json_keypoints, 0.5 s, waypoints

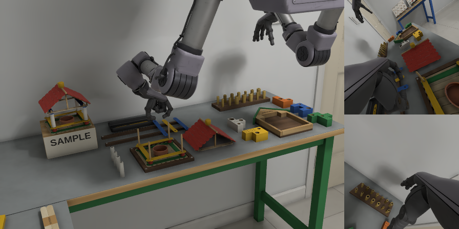R 511 -259 317, 0 0 -100, 100 0 0, 96, tips 15 -12 123, 26 105 124, 5 106 125, -16 106 122, -40 102 103. L 390 302 97, 0 2 -100, -18 98 2, 14, tips 15 -26 108, 23 -67 110, 5 -44 74, -11 -40 66, -27 -37 59. Base. Camera -826 727 628, 86 -34 -37, -39 -92 -5
{"right": {"points": [510.9, -258.8, 437.1, 453.0, -259.0, 317.1, 569.0, -259.1, 317.2], "thumb": [15.0, -12.0, 123.1], "index": [25.9, 105.4, 124.4], "middle": [5.0, 106.3, 125.3], "ring": [-16.1, 106.2, 121.7], "little": [-39.7, 102.0, 103.2]}, "left": {"points": [389.9, 300.4, 217.5, 386.9, 319.1, 97.7, 393.1, 285.5, 97.2], "thumb": [15.4, -26.0, 108.4], "index": [22.7, -66.9, 110.0], "middle": [5.0, -43.6, 74.2], "ring": [-11.3, -40.3, 66.1], "little": [-27.0, -37.5, 59.4]}, "base": [0.0, 0.0, 0.000]}

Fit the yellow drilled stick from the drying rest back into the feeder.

{"right": {"points": [511.1, -258.9, 437.1, 453.1, -258.9, 317.1, 569.1, -258.9, 317.1]}, "left": {"points": [481.9, 219.2, 163.9, 479.1, 240.0, 44.5, 485.3, 206.3, 43.4], "thumb": [15.4, -25.5, 108.4], "index": [22.9, -66.9, 110.0], "middle": [5.0, -43.2, 74.0], "ring": [-11.4, -40.3, 66.2], "little": [-27.2, -37.1, 58.8]}, "base": [0.0, 0.1, 0.000]}
